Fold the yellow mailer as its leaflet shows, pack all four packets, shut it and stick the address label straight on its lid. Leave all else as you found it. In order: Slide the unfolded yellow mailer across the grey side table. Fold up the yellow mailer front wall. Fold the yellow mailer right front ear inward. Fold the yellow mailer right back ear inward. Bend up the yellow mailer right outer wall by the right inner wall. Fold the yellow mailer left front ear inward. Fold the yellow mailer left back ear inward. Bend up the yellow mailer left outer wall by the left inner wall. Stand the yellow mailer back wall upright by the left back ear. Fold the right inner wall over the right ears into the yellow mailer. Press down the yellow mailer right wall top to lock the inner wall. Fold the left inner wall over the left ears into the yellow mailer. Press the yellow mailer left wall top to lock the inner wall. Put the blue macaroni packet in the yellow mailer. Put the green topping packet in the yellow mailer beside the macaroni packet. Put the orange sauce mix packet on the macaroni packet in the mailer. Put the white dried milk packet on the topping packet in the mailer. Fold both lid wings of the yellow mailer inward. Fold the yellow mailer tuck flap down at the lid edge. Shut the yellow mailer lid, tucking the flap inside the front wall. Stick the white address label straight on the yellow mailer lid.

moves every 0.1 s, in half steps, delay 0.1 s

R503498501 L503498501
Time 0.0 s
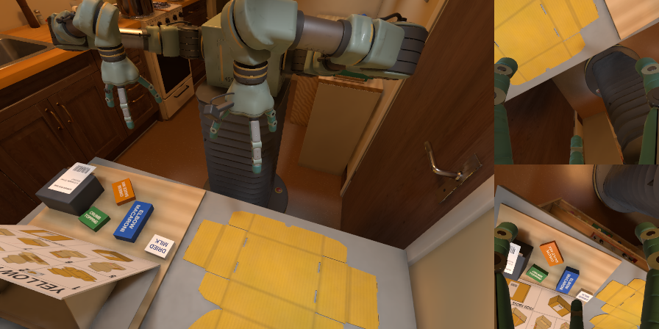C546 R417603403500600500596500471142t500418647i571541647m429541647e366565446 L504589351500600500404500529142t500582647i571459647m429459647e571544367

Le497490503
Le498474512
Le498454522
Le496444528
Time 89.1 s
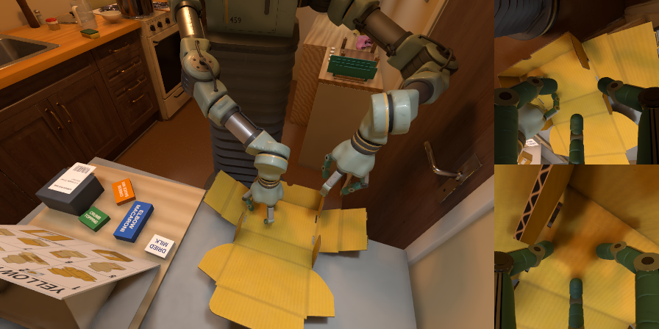C546 R518662352499600500596501471056t500461646i529518645m470517645e472572395 L560624347485599505595516472054t500536646i529483645m470483645e616564397

L479530439499500487500t500497500i496502500m504502500
L480530441497502488500t500491498i489507497m511506497
L479528439497502488500t500498500i500500501m500500501
L482530440497502488500t500494499i493504498m507504498
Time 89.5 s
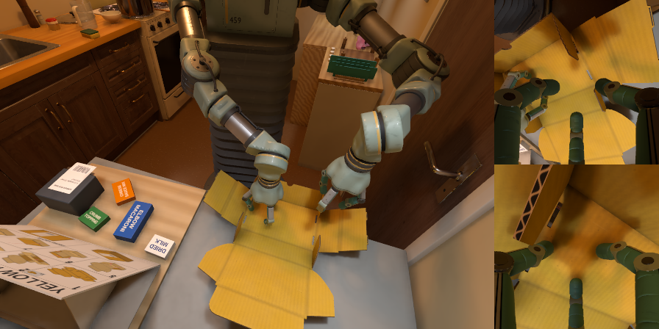C546 R518662352499600500596501471056t500461646i529518645m470517645e472572395 L558628339490599505595511472049t500534646i527484646m472484646e607565390

L481528438498500490500t500500501i501499502m499500502
L480530441498500490500t500497501i498501501m502501501
L479530439498500490500t500498501i499501502m501501502
L481528443498502490500t500496501
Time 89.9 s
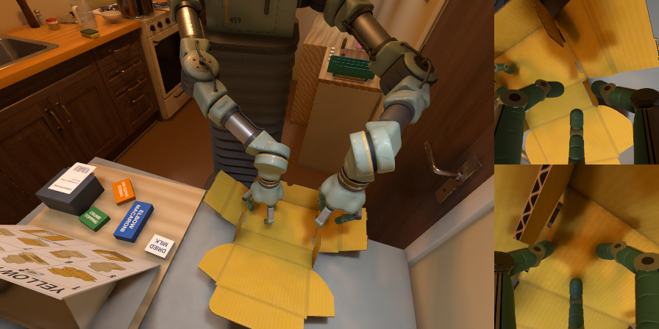C546 R518662352499600500596501471056t500461646i529518645m470517645e472572395 L555633329496600505596505471038t500528646i522487646m477487646e596566384

L484520457499502492500t500496499i495503498m505503498
Lt500492497i489506495m511506495
L496504491498500496500t500499500i501500500m500499500
Li504498502m497498502
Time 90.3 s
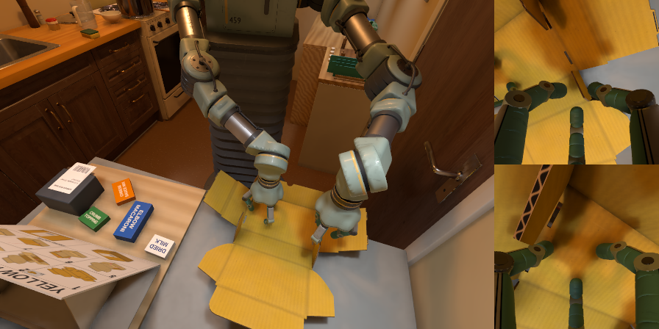C546 R518662352499600500596501471056t500461646i529518645m470517645e472572395 L553637321500600504596501471026t500523645i517490645m482490645e586566380

L500498500
hold
L498498501t500501500
hold
hold
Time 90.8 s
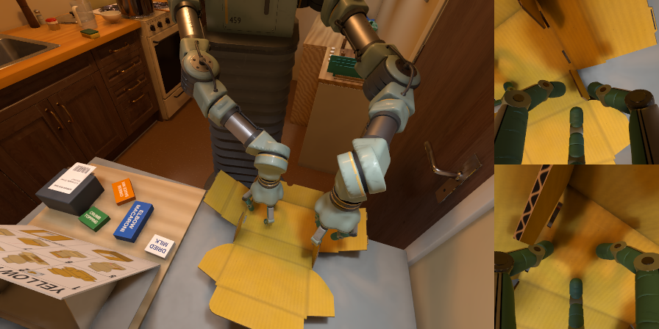C546 R518662352499600500596501471056t500461646i529518645m470517645e472572395 L553637321501600504596500471032t500524646i521488647m480488647e585566380

L498496501
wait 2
L496516500
L495536498
L492554497500502500500
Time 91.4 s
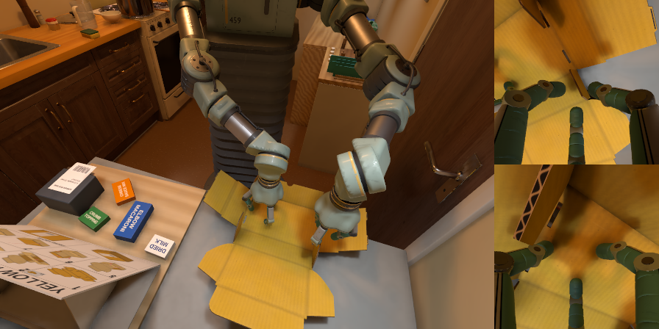C546 R518662352499600500596501471056t500461646i529518645m470517645e472572395 L553637321501600504596500471032t500524646i521488647m480488647e585566380

L491562495
L491564495
L491562495500502500500
L492544497
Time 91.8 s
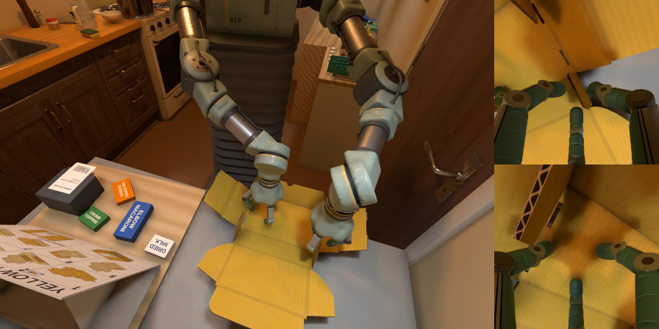C546 R518662352499600500596501471056t500461646i529518645m470517645e472572395 L552645320501600504595500470032t500524646i521488647m480488647e580570380

L496526500
hold
Lt500497500i498501500m502501500
Lt500497499i495503498m505503498
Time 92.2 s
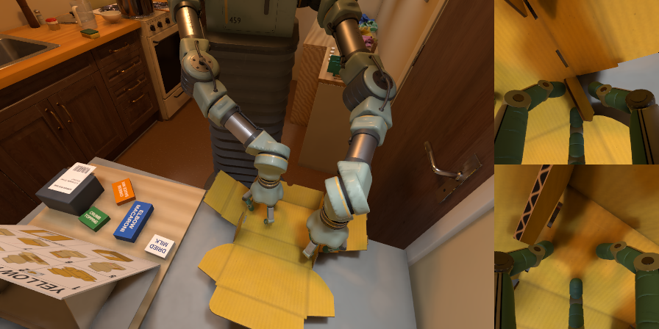C546 R518662352499600500596501471056t500461646i529518645m470517645e472572395 L551652319501600504595500469032t500524646i521488647m480488647e575572380

Lt500498500i498501500m502501500
Lt500496499i494503498m505503498
Lt500498501i499501501m501501501
Lt500498500i497502499m503502499
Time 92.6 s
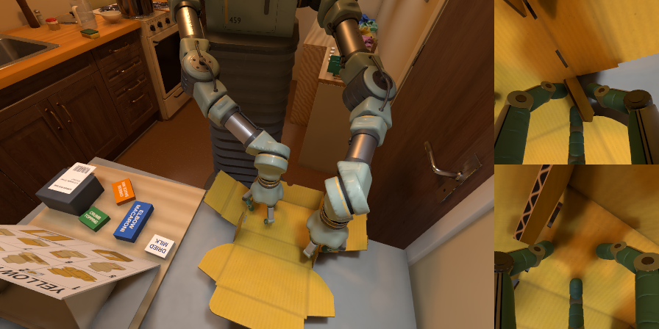C546 R518662352499600500596501471056t500461646i529518645m470517645e472572395 L551652319501600504595500469026t500522646i518490646m483490646e575572380

Lt500491496i489507494m511507494
Lt500498499i498501499m502501499
Lt500495498i494503497m506503497
Lt500501503i503498504m497498504
